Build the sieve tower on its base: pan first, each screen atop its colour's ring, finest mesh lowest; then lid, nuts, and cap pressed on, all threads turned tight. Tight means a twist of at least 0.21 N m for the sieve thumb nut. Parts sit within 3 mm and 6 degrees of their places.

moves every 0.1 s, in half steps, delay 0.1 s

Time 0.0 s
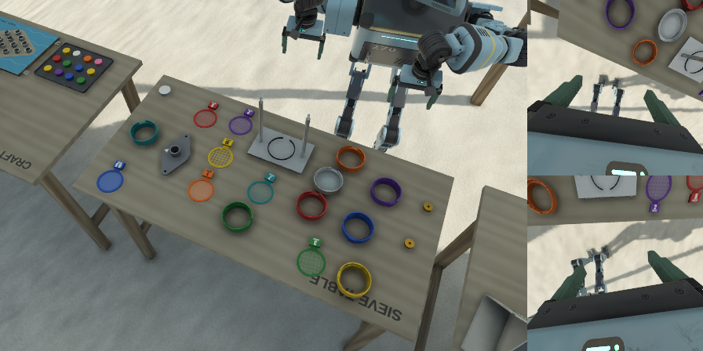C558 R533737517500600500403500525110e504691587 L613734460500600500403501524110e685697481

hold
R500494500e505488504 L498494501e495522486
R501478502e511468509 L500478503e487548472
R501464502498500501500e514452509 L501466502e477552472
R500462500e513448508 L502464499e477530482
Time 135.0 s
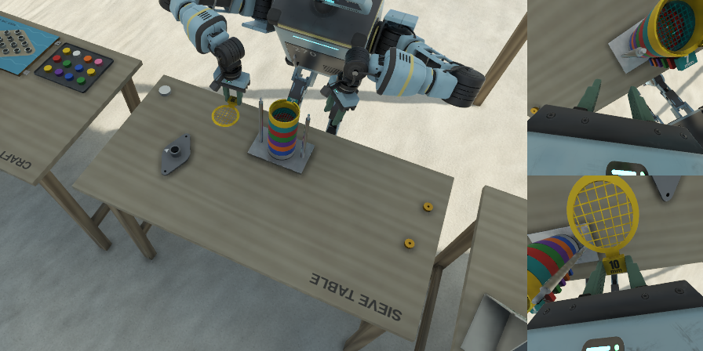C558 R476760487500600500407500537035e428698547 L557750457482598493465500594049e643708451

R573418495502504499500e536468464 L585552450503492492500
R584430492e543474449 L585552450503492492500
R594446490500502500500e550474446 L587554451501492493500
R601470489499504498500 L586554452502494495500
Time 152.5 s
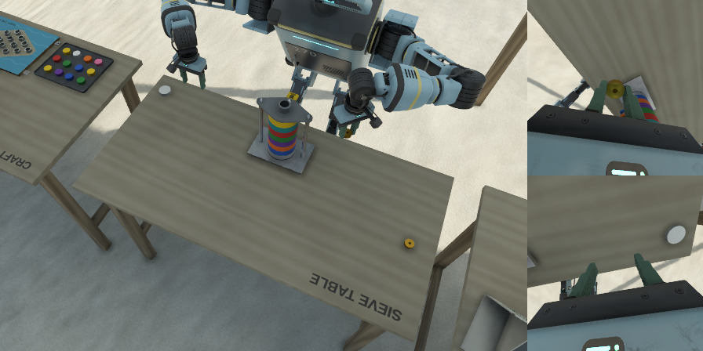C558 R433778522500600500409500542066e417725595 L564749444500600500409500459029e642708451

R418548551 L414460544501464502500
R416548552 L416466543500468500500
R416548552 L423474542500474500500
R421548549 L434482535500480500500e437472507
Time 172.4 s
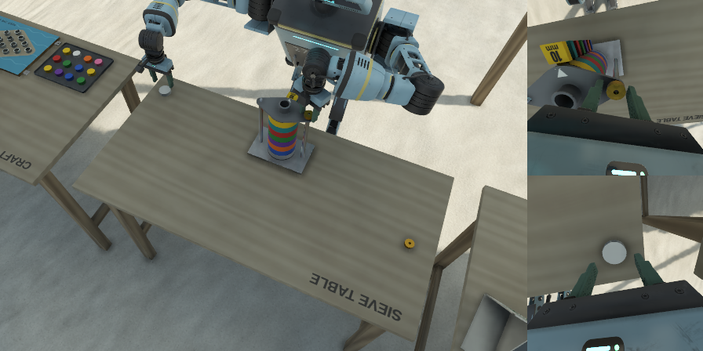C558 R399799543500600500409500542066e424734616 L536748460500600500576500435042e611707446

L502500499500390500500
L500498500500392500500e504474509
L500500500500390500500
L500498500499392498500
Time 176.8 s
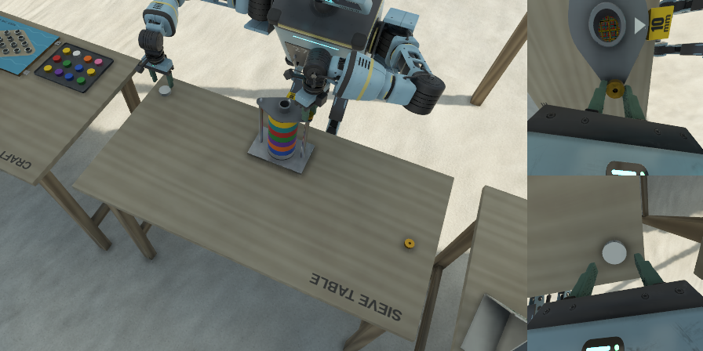C558 R399799543500600500409500542066e424734615 L536748459500600500576500566029e611707445

L500504504501612502500e496518495
L500504504501610502500
L500504504501610502500
L502504504501610502500e496522495
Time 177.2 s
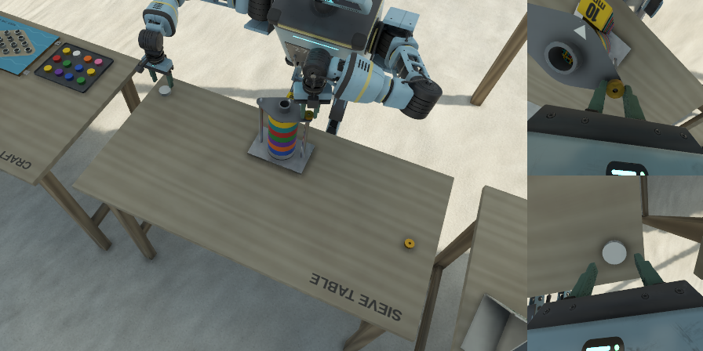C558 R399799543500600500409500542066e424734616 L536748459500600500600500499029e610711444

L502504504501612502500
L502504504500612500500e498518496
L502504504500608500500
L502504504500594500500e501492502
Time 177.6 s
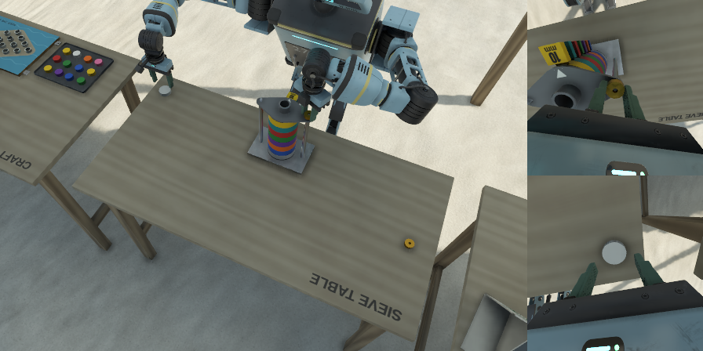C558 R398799543500600500409500542066e424734615 L536748459500600499558500419029e609716444

L502504504500574500500
L502504504500542500500e504498500
L502504504502516499500
hold
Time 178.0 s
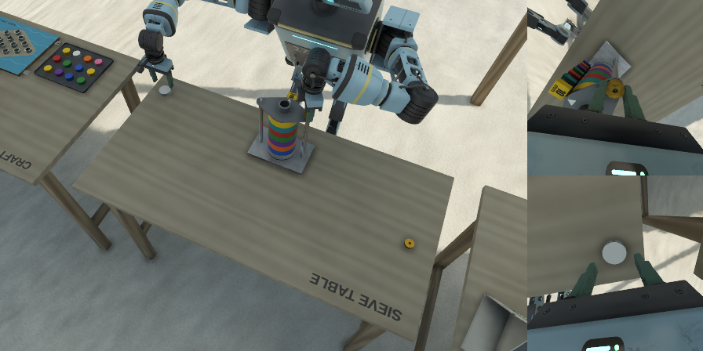C558 R399799543500600500409500542066e423734615 L536748459500600499508499400029e609715444

hold
L502504504502474499513
L502504504502446499500
L501502502500422500500e510486502
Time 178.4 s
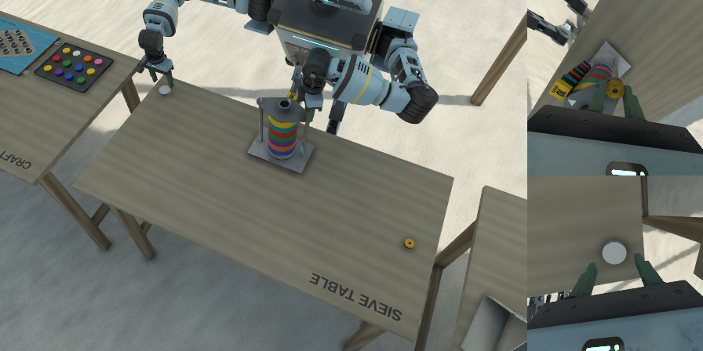C558 R399799543500600500409500542066e424734616 L536748459500600499513500401033e609715444

L500498500500406500500
L500500500502398499500e504480505
L500500500502398499500
L500500500500398500500e507478506
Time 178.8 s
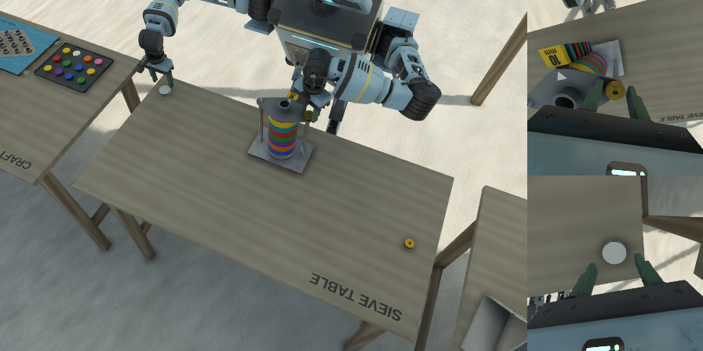C558 R399799543500600500409500542066e424734616 L536748459500600500572500431042e610712444

L500500500500398500500
L500500500499398498500
L500500500499398498500e503480505
L500500500500400500500
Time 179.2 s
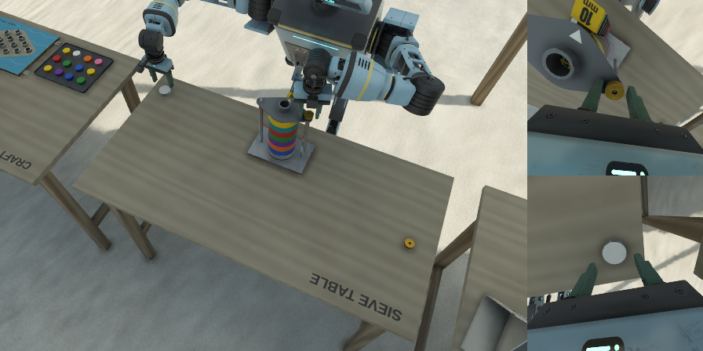C558 R399799543500600500409500542066e424734616 L536748459500600500600500501042e611708445

L500500500500398500500e510478507
L502500499502398499500
L500498500500398500500
L500500500500400500500e504476509
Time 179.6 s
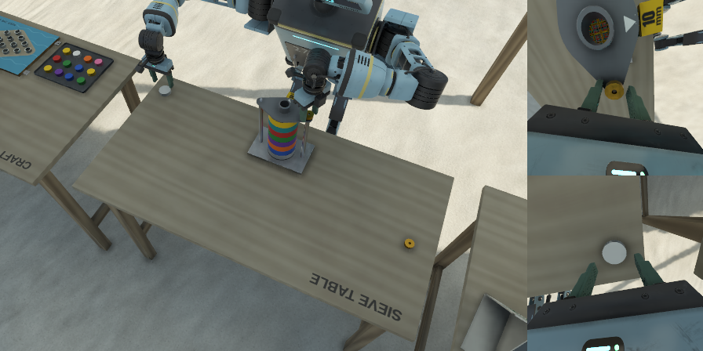C558 R399799543500600500409500542066e424734615 L537748459500600500571500571042e612703447

L500500500500398500500
L500498500502398499500
L500500500502398499500e502476510
L500500500500398500500
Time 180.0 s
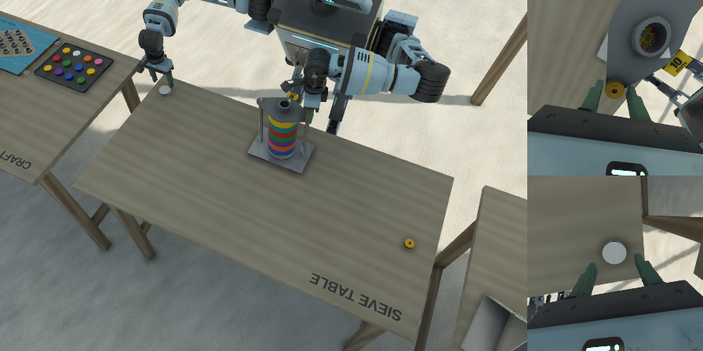C558 R399799543500600500409500542066e424734615 L537748459500600500502500600042e613699449

L501500502500400500500
L501500502500398500500e501476513
L500500500500398500500
L500498500500398500500e500472515
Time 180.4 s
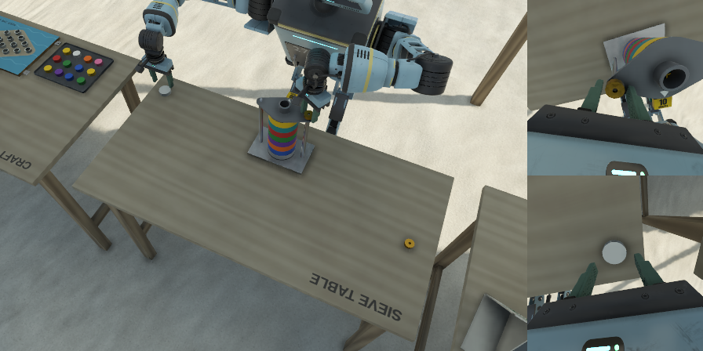C558 R399799543500600500409500542066e424734615 L537748460500600500432500573042e614693451

L500500500502400499500e500490504
L500500500502416499500
L500502500500436500500
L500500500500464500500
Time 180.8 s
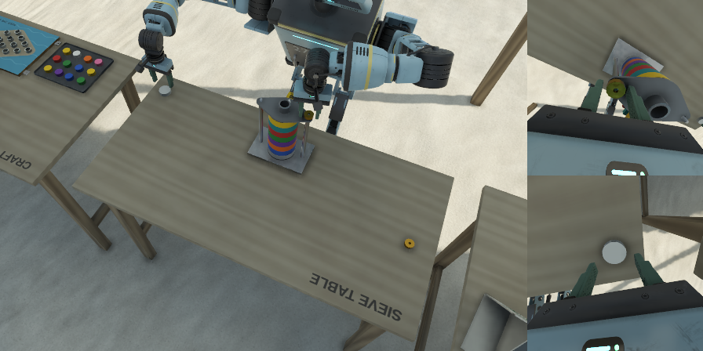C558 R399799543500600500409500542066e424734616 L537748460500600500400500510042e614690453

L500500500500488500500
L500500500
hold
L500500500500504500460
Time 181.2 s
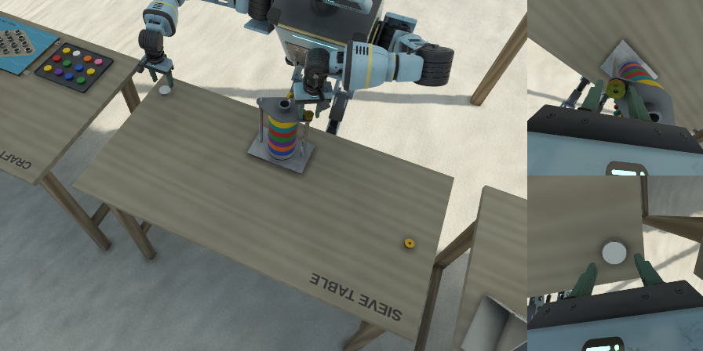C558 R399799543500600500409500542066e424734615 L537748460500600500400500494042e614689453

L500500500500528500460
L500500500500554500460
L502500499500580500500
L502500499500598500500e499522489
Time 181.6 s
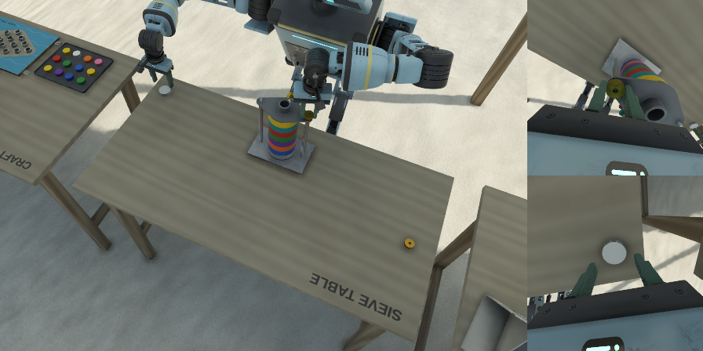C558 R398799543500600500409500542066e424734615 L536748460500600500401500514029e614691452

L502500499500604500500
L502500499500606500500
L502500499501608502500e499524489
L502500499501606502500
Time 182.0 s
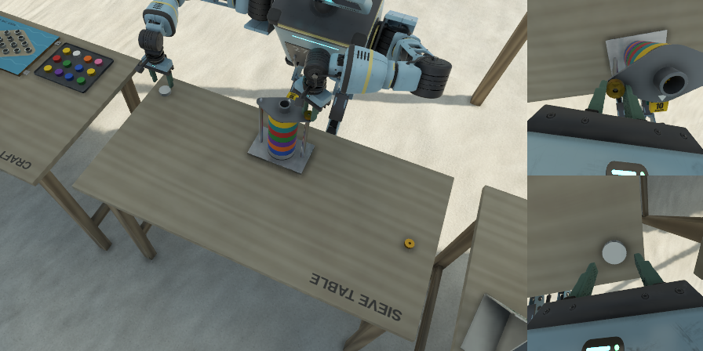C558 R399799543500600500409500542066e424734616 L537748459500600500439500579029e613697449

L500500500501608502500
L500500500501606502500e498522492
L500500500501606502500
L500500500501606502500
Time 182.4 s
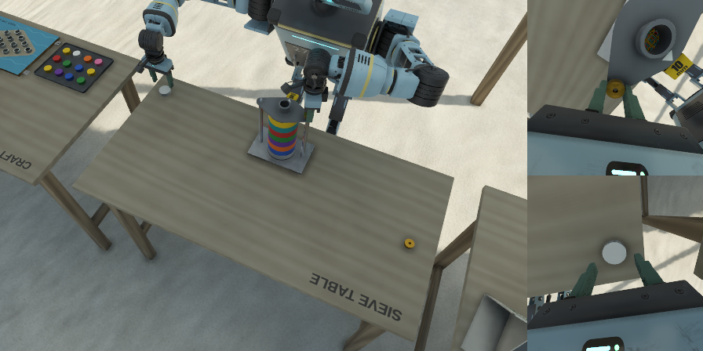C558 R399799543500600500409500542066e424734615 L537748459500600500506500600029e613702447

L500500500501608502500e497522493
L500502500501608502500
L500502500500608500500e496516495
L501502502500606500500
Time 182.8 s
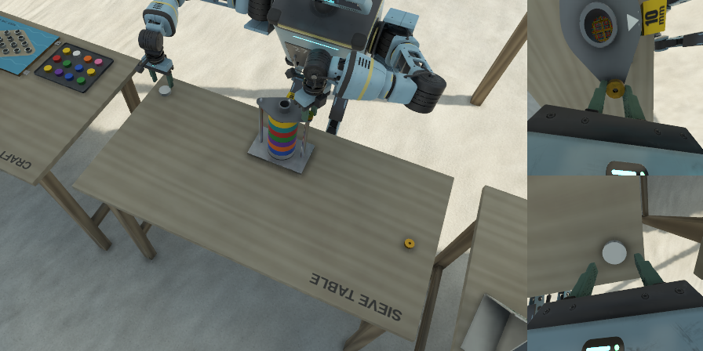C558 R399799543500600500409500542066e424734616 L537748459500600500582500557029e612707446

L501502502500606500500
L501502502501608502500e496518495
L501502502501608502500
L501502502500606500500e498514496
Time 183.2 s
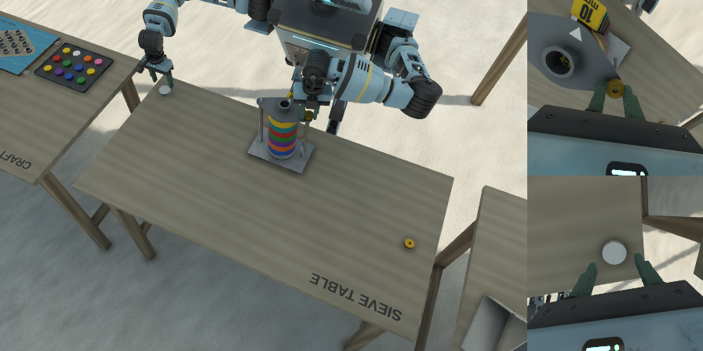C558 R398799543500600500409500542066e424734616 L536748459500600500598500481029e611711445

L501502502500592500500e501492502
L501502502500574500500
L501500502501542502500
L500500500501516502500
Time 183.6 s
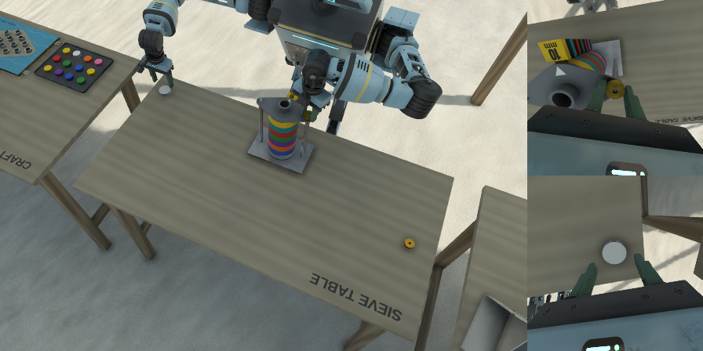C558 R399799543500600500409500542066e423734615 L536748459500600500566500425032e610711444

hold
hold
L500500500500518500500
L500500500500538500500e498498501
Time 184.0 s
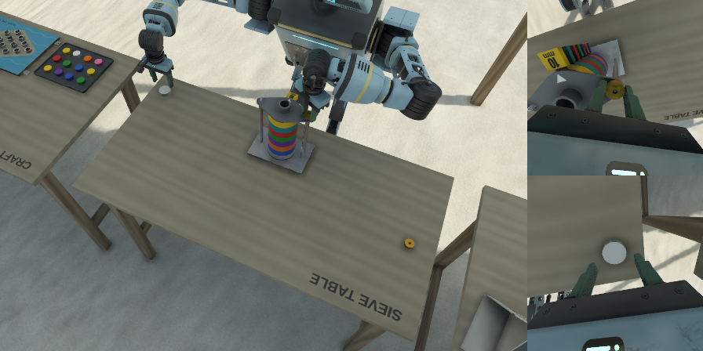C558 R399799543500600500409500542066e424734615 L536748459500600500560500420031e610712444

L500500500500550500500
L500500500500550500500
L500500500500530500500
L500500500500514500500
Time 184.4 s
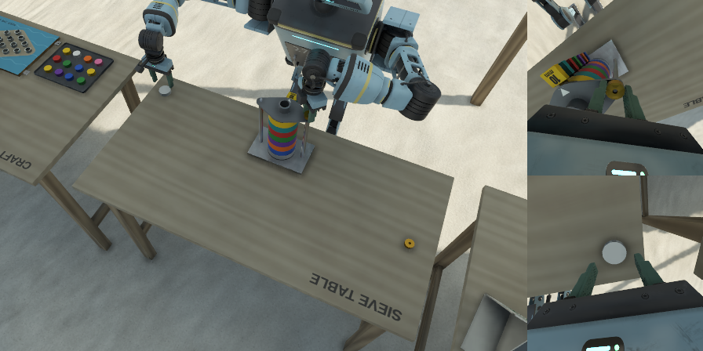C558 R399799543500600500409500542066e424734616 L536748459500600500532500405030e610713444

hold
hold
L500500500500522500500
L500500500501542502500
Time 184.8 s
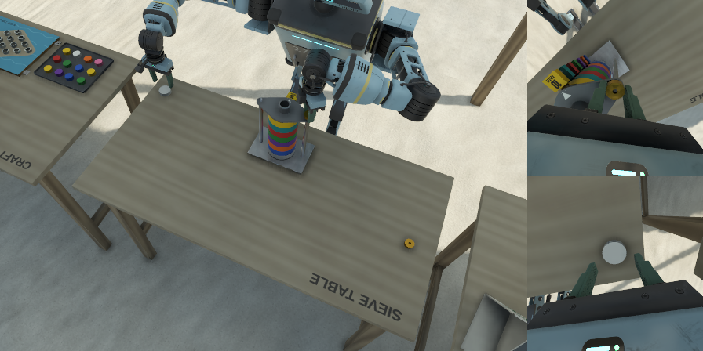C558 R399799543500600500409500542066e424734616 L536748459500600500528500404030e610713444

L500500500501552502500
L500500500500552500500e497506499
L500500500500534500500
L500500500500514500500
